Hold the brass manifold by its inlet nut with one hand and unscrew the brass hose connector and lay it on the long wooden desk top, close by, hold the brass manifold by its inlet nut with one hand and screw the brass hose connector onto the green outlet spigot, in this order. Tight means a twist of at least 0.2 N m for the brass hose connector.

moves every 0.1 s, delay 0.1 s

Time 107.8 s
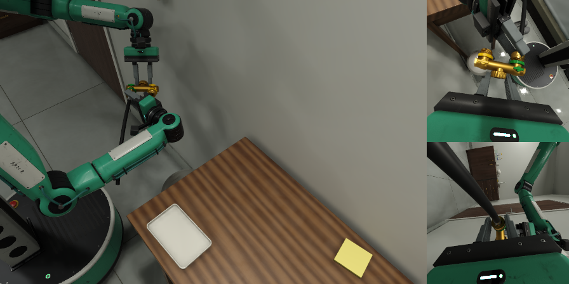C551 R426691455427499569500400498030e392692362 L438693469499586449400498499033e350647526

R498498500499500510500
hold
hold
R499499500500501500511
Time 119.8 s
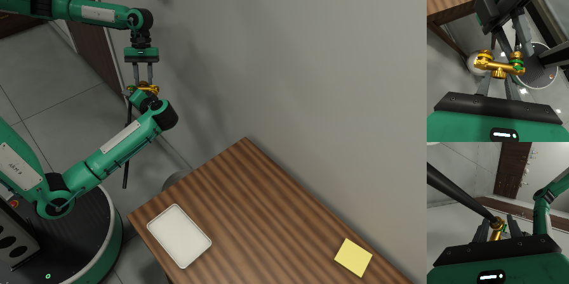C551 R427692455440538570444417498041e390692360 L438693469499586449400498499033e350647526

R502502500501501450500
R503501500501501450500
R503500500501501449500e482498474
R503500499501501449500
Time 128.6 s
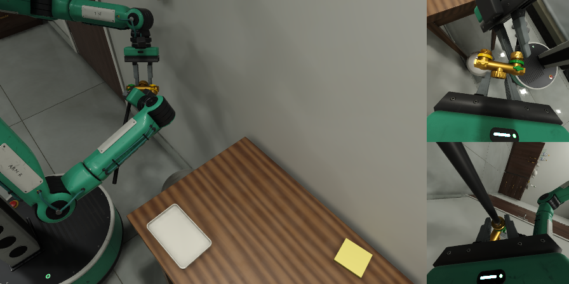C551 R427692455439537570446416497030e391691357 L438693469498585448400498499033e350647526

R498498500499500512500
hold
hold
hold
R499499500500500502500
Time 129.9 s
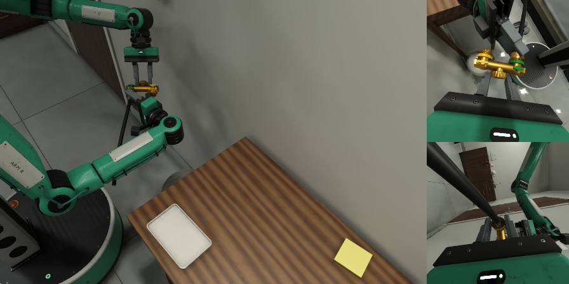C551 R426690455428498569502400499030e391692363 L438693469499586448400498499033e350647526

hold
R498499500500500500511
hold
hold
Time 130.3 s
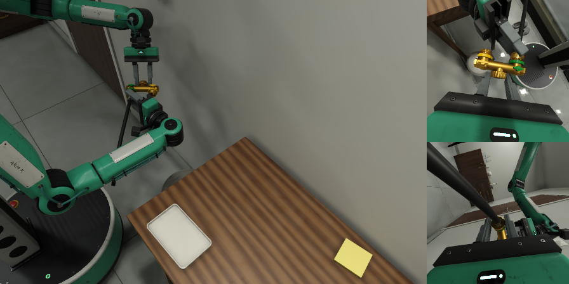C551 R426690455428493569509400499032e390692363 L438693469499585448400498499033e350647526

hold
R499499500
Re497501508
Re492502516
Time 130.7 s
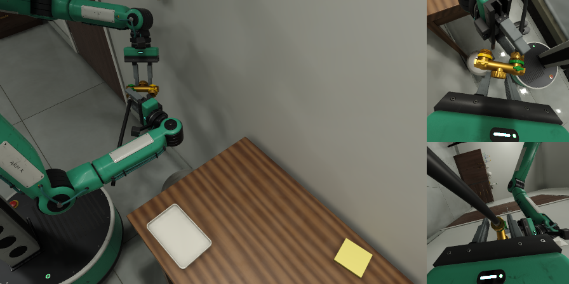C551 R426690455428493569509400499041e390692364 L438693469499586449400498499033e350647526

R498499500500500499500e490502519
R498500500500500484500e497501508
R499502500501501463500
R500503500501501451500
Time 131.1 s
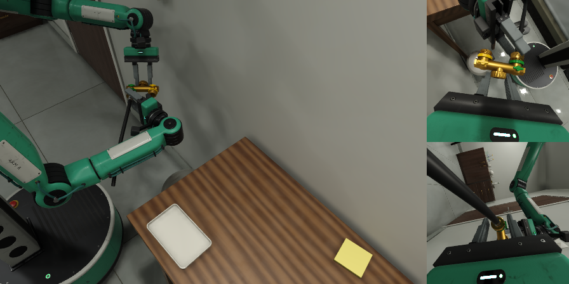C551 R426690455428496569505400499041e387693369 L438693469499586449400498499033e350647526

R500504499501500448500
R501503500501500448500
R502502500501501449500e495498476
R503501500501501449500
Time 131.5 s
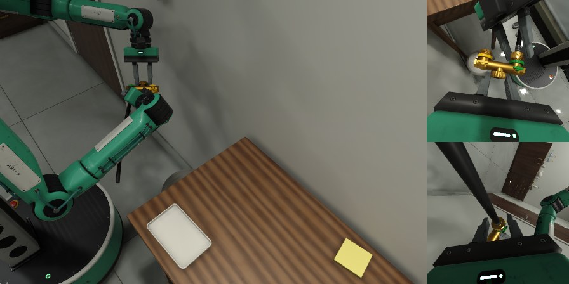C551 R427692455448549570430429498041e389692358 L438693469499586449400498499033e350647526

R503501500501500449500
R503500500501500448500e477498473
R503499499502501449500
R503499499502501449500
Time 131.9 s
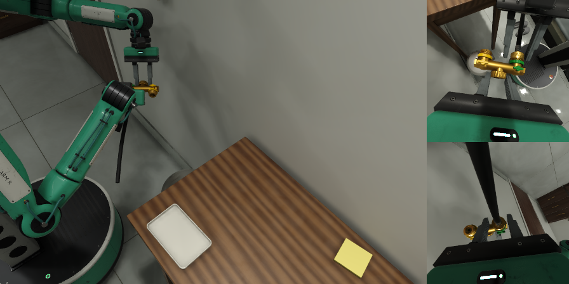C551 R429693455497570571400500497041e382691346 L438693469499586449400498499033e350647526

R503499500501501448500
R503498500501502448500e448496486
R502497500502502449500
R500496500502501450500e434494506
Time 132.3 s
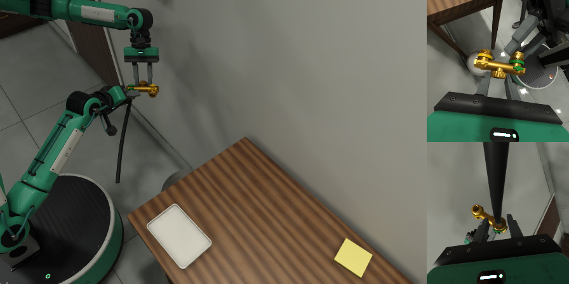C551 R431692455542554573423563498041e364689336 L438693469499586449400498499033e350647526

R499497500502501453500e427494525
R498499500501501459500
R497500500500500467500
R498501499501500478476
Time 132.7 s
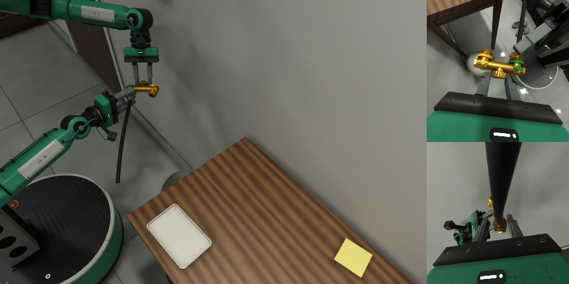C551 R431690456568505573492600501041e334686344 L438693469499586449400498499033e350647526

R499501499501501490500
hold
R499499499500500500500
R500500499500500507500
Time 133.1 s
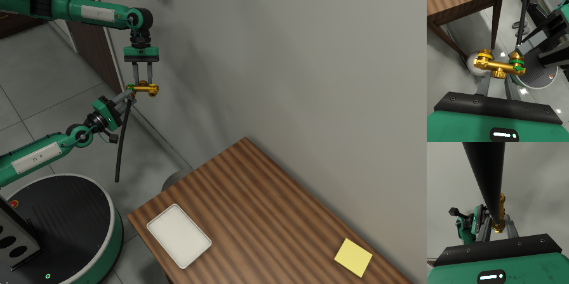C551 R431690456568491573513599501030e324684356 L438693469499586448400498499033e350647526

R501501500500500522500
R501502500500500534500e565510447
R501503498499500538500e572508457
R499503499499499535500
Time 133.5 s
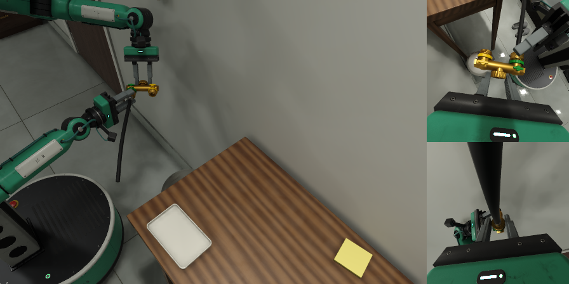C551 R431691456568511573483599501030e339687341 L438693469499585448400498498033e350647525

R497502501499499527500
R497501501499500521500
R498500501499500519500
R499500500500500519500
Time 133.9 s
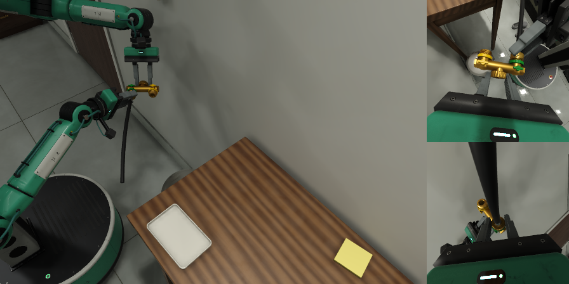C551 R431692455557537573446584500030e359688334 L438693469498585448400497499033e350647526

R499500500500500519500
R499500500499500520500
R498500500499500520500
R498500500500500517500
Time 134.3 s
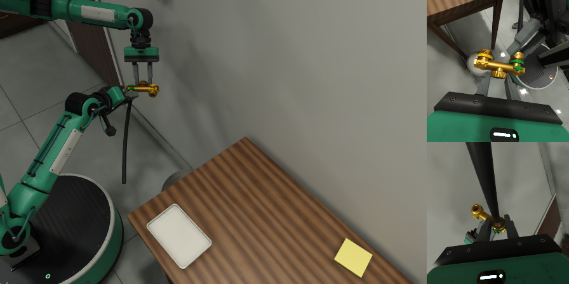C551 R430693455541555573421561498030e370689335 L438693469499586448400498498033e350647526

R498499500500500513500
R499498500500500509500e507502507
hold
hold
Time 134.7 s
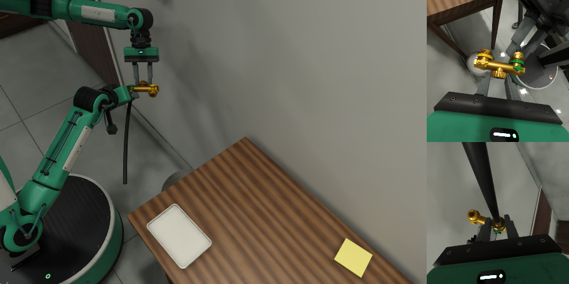C551 R430693455528563572410543497030e376689337 L438693469499586448400498499033e350647526

R499499500
hold
R499499500500501504500
R498499500500500511500
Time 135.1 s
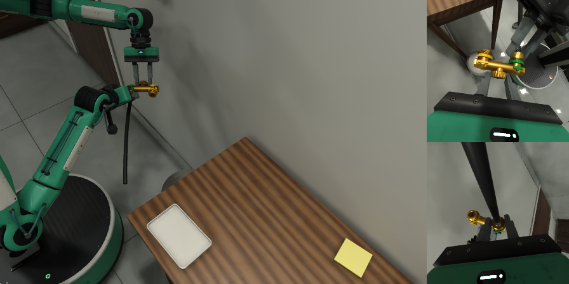C551 R430693455527563573409542498030e375689337 L438693469499586448400498499033e350647526

R498499500500500517500
R498499500499501520500
R498499500499501520500
R498499501500500519500
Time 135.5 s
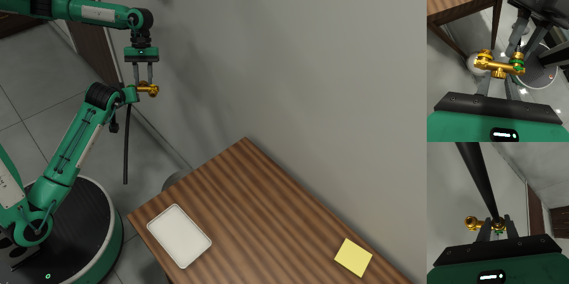C551 R429693455510569572402517497030e381690340 L438693469498586448400497499033e350647526

R498498500500500516500
R498498500500501508500
hold
R499499500500501501500
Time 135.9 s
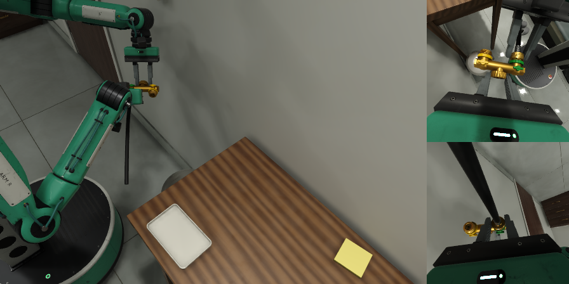C551 R429693455497570572400500497030e385690343 L438693469498586448400497499033e350647525

hold
R499499500500501506500
R498499500500501515500e505502512
R498498501500500518500
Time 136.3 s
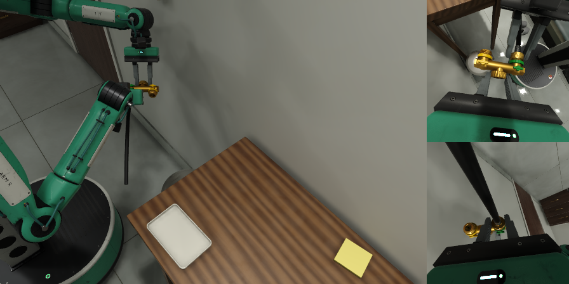C551 R428693455493570571400494497030e386690343 L438693469498586448400497499033e350647525

R498498501500500511500
hold
hold
hold
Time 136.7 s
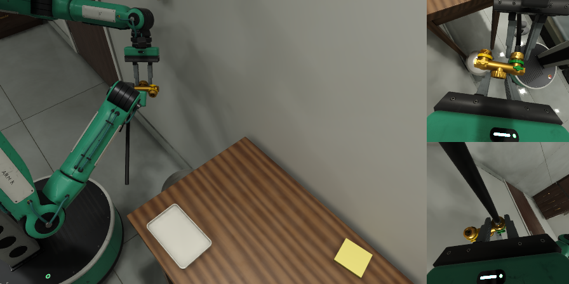C551 R428693455484568571402481496030e387690346 L438693469498586448400496499033e350647525

R499499500500501507500
R498499500500501512500
R499499500500500509500
hold
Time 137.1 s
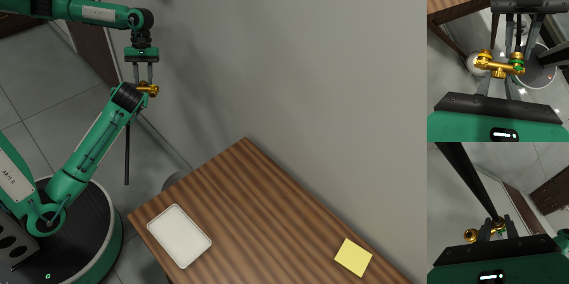C551 R428693455478566571404472497030e388690347 L438693469498586448400496499033e350647525

R498499500
hold
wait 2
R498499500499500501511
hold
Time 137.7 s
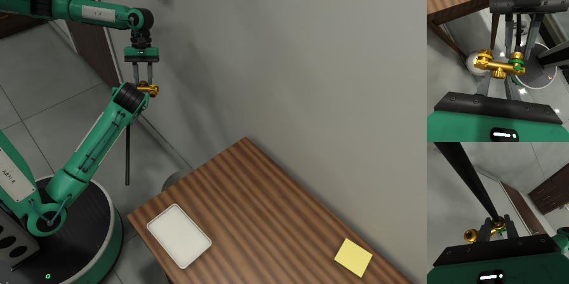C551 R428693455477566571404471497030e388690347 L438693469498586448400497499033e350647525

hold
hold
hold
hold
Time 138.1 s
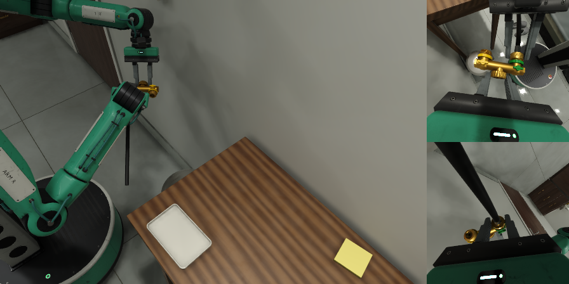C551 R428693455477567571404471497032e388690347 L438693469498586448400497499033e350647525

R499500500497500496500
R500501500492500489500
R500501500488499484500e514498506
R500501500486499482500
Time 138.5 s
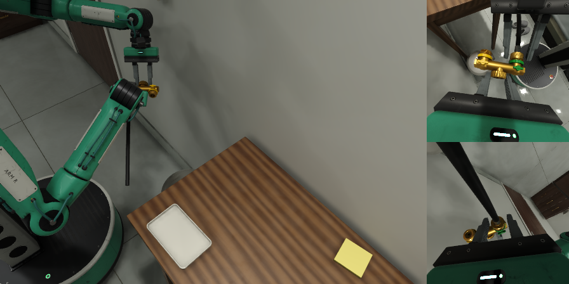C551 R428693455482572567403477498041e390690348 L438693469499586449400498499033e350647526

R500500500489500485476
R500499500495500493500
hold
hold
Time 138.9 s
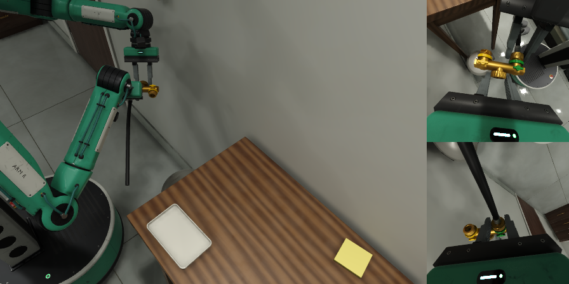C551 R429694455497583555400497500031e395689350 L438693469499586449400498499033e350647526

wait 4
R498500500
hold
hold
hold
L499497500499499500515
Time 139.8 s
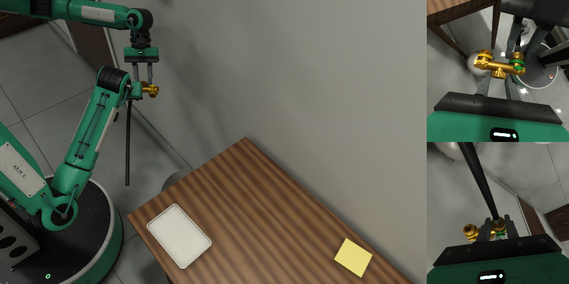C551 R428694455497583555400497500030e395689350 L438693469499586449400498499033e350647526

hold
hold
hold
L498496502500500500506
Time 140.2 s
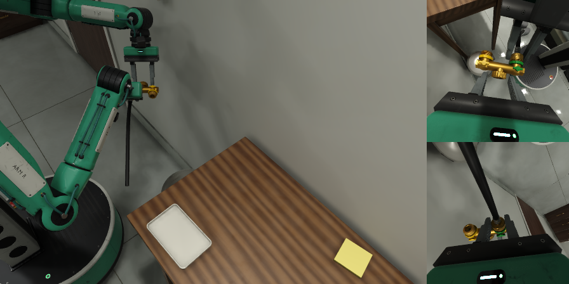C551 R428694455497584555400496499030e395689350 L438693469499586448400498498048e350647526

L498489506
L498481511500500500508
L497473515
R501498498500501499500 L490470515500500500508
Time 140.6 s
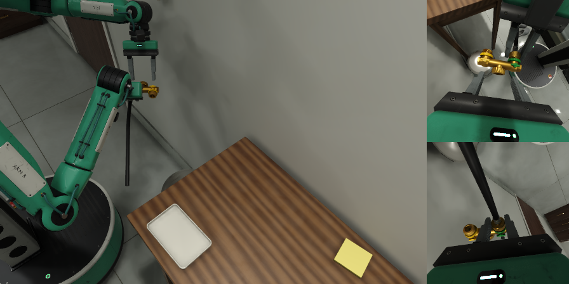C551 R428694455497584555400496499030e395689350 L438687472499586448400498498062e349645528

R506497493500505499500 L478475511
R511497486500509500500 L468480506
R516497479501513500500 L464483503
R522497473501517500500 L467486502
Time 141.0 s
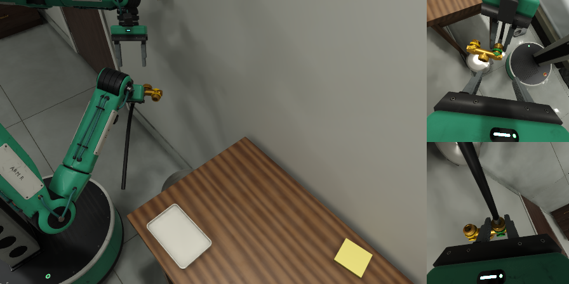C551 R431694452501584555400496507030e394689348 L430678477499586449400498498070e343642536

R527497467500521500500e484500487 L472488502
R530497464500523500500e482501489 L478491501
R531497463500524500500e484501490 L483493501
R531496462500524500500e487501493 L489495500
